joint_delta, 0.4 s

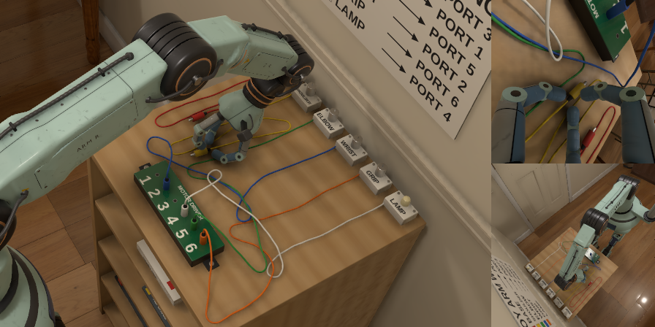R joints -11 64 57 9 86 -106, 469 139 11, -60 6 -80, -30 91 30, 24, tips 0 -20 133, 17 10 133, -17 10 132. Torso joints 264. Base. Camera -89 -635 1249, 39 46 -80, 84 -53 11

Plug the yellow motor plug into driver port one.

R500515485502508498493t500506500i495498500m503498501
